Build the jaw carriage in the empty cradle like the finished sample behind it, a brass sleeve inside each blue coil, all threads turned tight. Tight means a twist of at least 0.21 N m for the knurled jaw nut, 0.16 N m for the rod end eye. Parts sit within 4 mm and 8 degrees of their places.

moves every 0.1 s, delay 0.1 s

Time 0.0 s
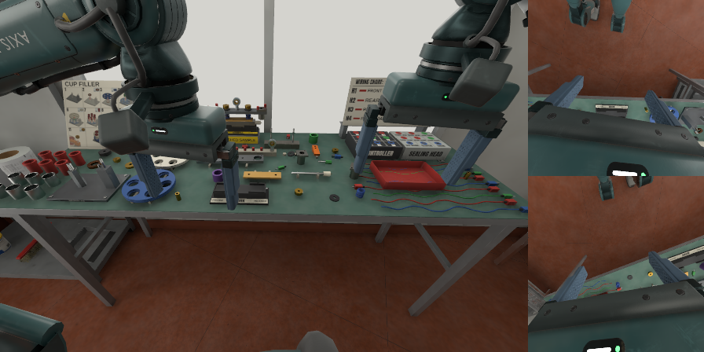C536 R552544312500600499402500522110e611508270 L476550307500600500403500522110e403515306

hold
B503499503
B510496511
B520492523
B531488535
B541485545
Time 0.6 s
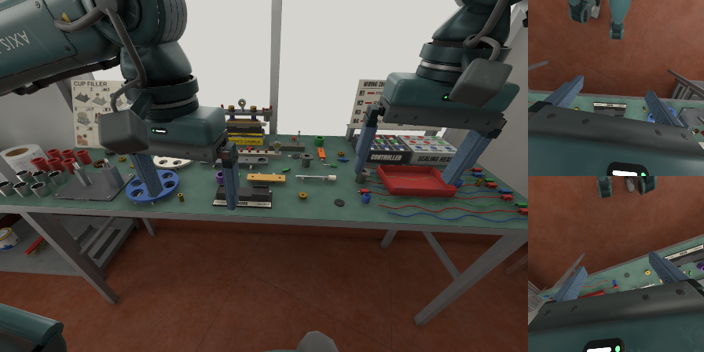C536 R552544312500600499402500522110e611508270 L476550307500600500403500522110e403515307

B549482554
B555480561
B560479566
B563479570
B564478572
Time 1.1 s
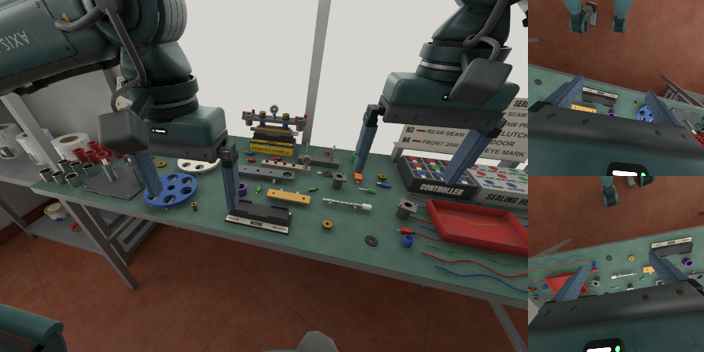C536 R552544312500600499402500522110e610508264 L476550307500600500403500522110e403515306

B564478572
B562479569
B558480564
B552482558
B545484550
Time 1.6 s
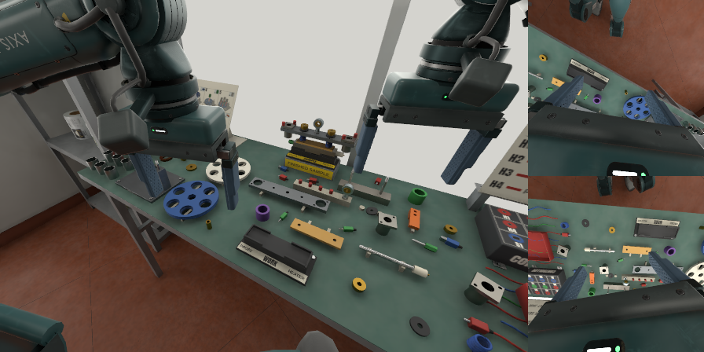C536 R552544312500600499402500522110e610508265 L476550307500600500403500522110e403515306

B536487541
B527489531
B517493520
hold
hold
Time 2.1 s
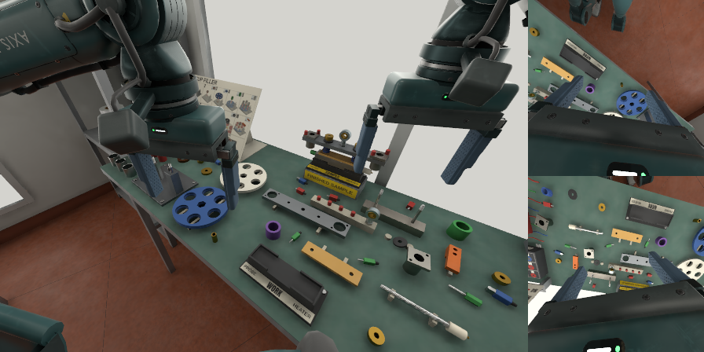C536 R552544312500600499402500522110e611508270 L476550307500600500403500522110e403515306

hold
R502503502500508500460 B501500501
R506506506500516500460
R508509508500524500460
R509510508500529500460
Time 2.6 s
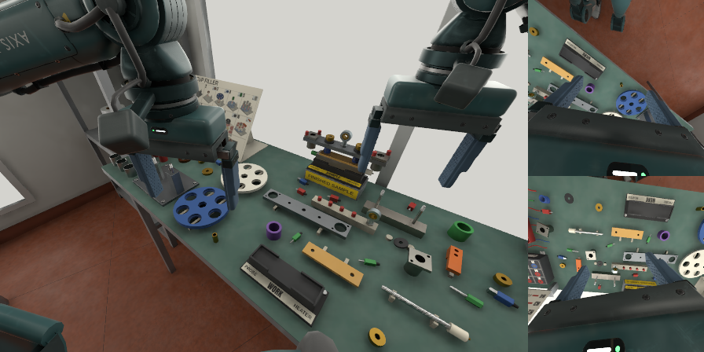C536 R554546314500600499409501542091e611508269 L476550307500600500403500522110e403515306

R510511508500531500466
R510512509500531501500e504500496
R510512509500531501500
R510510508500531500500
R510511508500532500500
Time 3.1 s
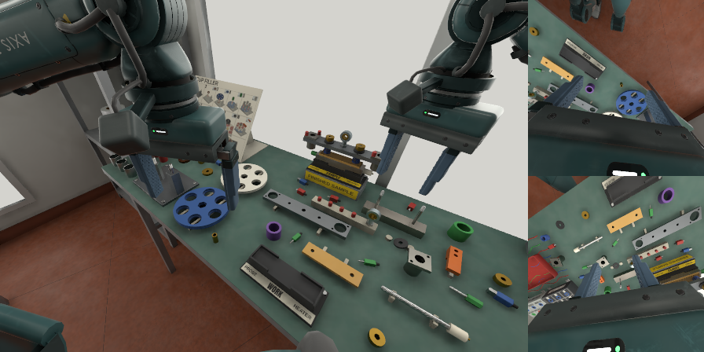C536 R559553318500600499447501584057e613509268 L476550307500600500403500522110e403515306

R509511509501532500500
R510511509500531500500
R510511509500531500500e501500498
R510512509500531500500e501499498
R510511509500531500500 L502501500500499500460
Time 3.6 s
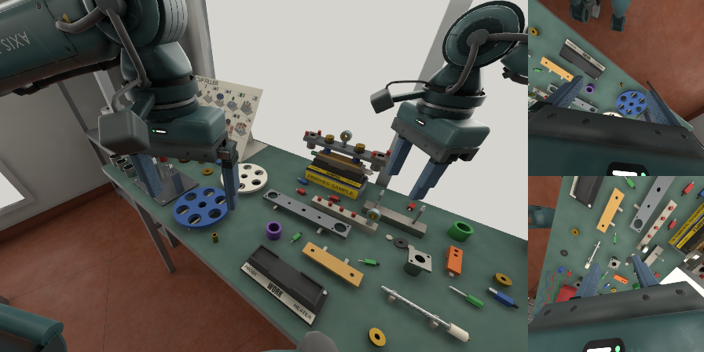C536 R565559324500600499508501600057e614510267 L476550307500600500402500522110e403515306

R509510509500531500500 L511508502500495500460
R510511509501531500500 L523518504500489500460
R510512509501532500500 L534526506500484500460
R510512508500532501500 L542531507500481500467
R510511508500531501500e500500500 L544534507500479500500
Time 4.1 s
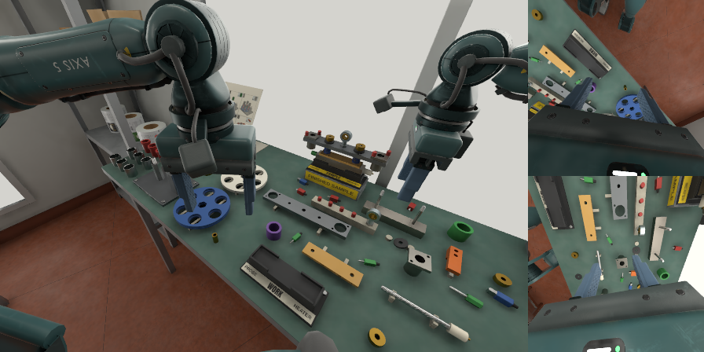C536 R569565328499600500557500582057e615512267 L490560309499600500400499501071e415515314

R510511509500531500500 L545535507500478499500e542503517
R509510509500531500500 L545534508500479499500e542504514
R510511509500531500500 L545534508501479499500
R510512509500531500500 L545534508501479499500
R510511509500531500500 L545534507500478499500
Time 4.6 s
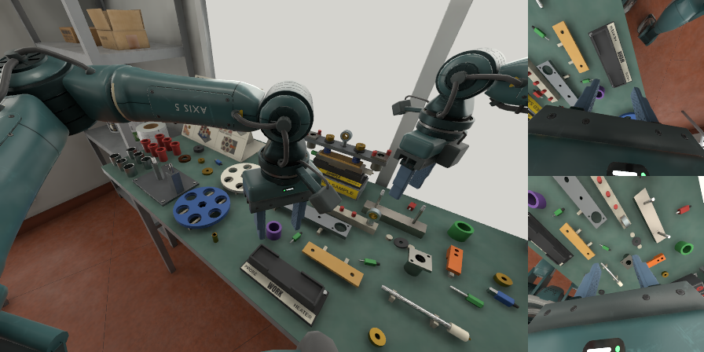C536 R575570332500600500592500538057e614512268 L513578312500600500407500463056e438518321

R510511508500532500500 L545534508500478499500
R510511508500532500500 L546534508500479500500
R510511509500531500500e498500502 L545534508501479500500
R509511509500531500500e497499503 L543534508501479499500
R509511509501531500500 L536527506501483499500
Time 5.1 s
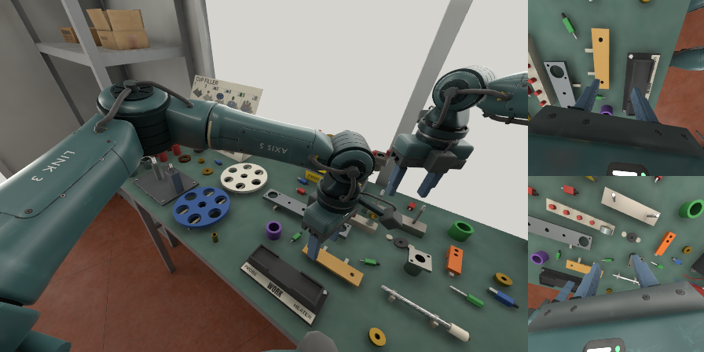C536 R580577337500600500597500475057e613513270 L539598316500600500431500428056e463528322

R510511508501531500500 L527520505500487499500
R510511508500531501500 L515510503500493499500
R510511509500531501500 L504504501
R509511509500531500500
R509511509500532500500
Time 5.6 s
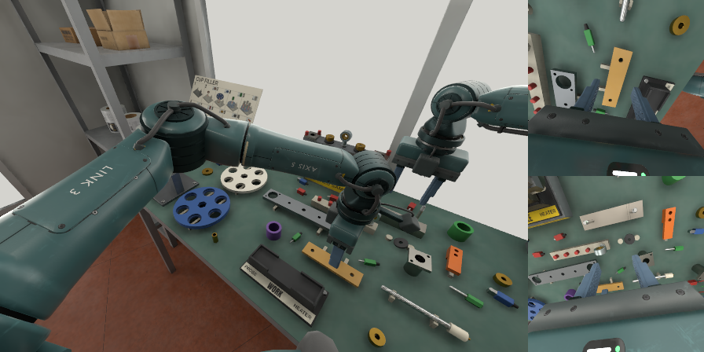C536 R585583341500600500572500431057e612515272 L544602317500600500438500422056e470532321

R510511509500532500500
R510511508500531500500
R510511508500531501500e495501506
R509511509500531501500
R510511509500531500500
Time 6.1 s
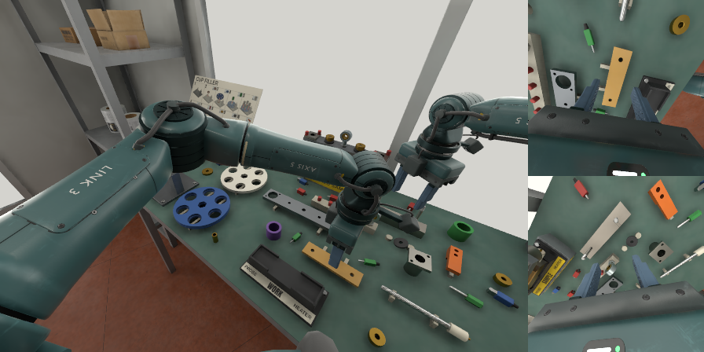C536 R590589346500600500522500402057e610517275 L544602317500600500437500422056e470532321

R510512509500531500500
R510511508500531500500
R510511508500531500500
R510511509501531500500
R509511509501531500500e499513505
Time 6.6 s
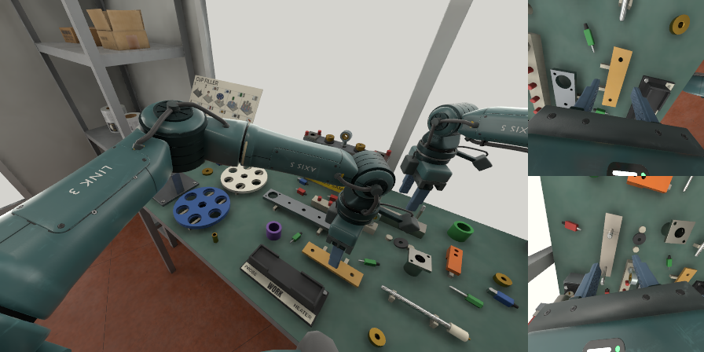C536 R596595351500600500460500409057e608520279 L544602317500600500437500422056e470532321

R508509507500526501500
R507507505500520501500
R503503503500511500500
hold
R500500500
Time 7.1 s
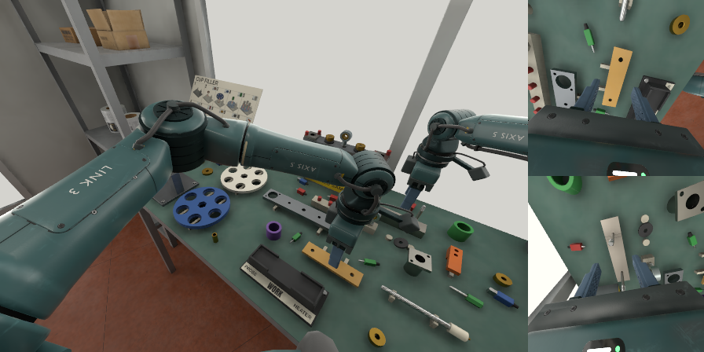C536 R598598353500600500438500421057e607524280 L544602317500600500437500422056e470532321

R500500500500500500500
hold
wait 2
R496511502
R493524504
R494535504
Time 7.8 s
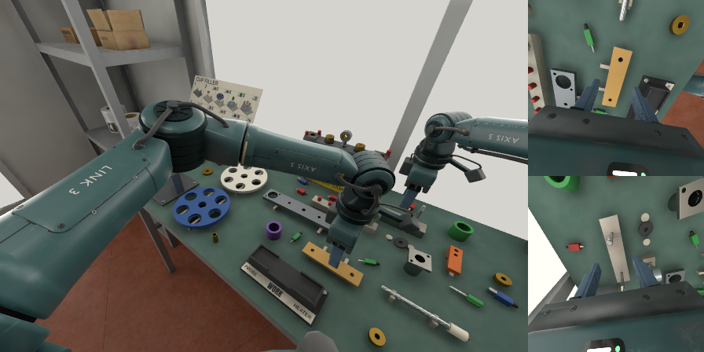C536 R597603354500600500438500421057e606526282 L544602317500600500437500422056e470532321

R497537503
R499532501
R500523500
R500511500
R500503500
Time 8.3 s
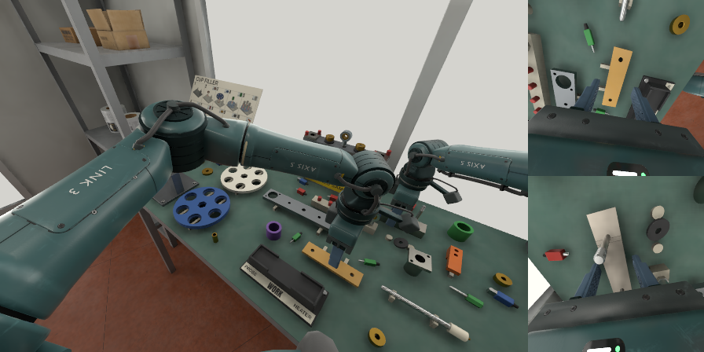C536 R596617354500600500438500421057e604534284 L544602317500600500437500422056e470532321

hold
R500500500
R500500500500501500460
R500500500500501500460
R500500500500500500460
R500500500500499500460
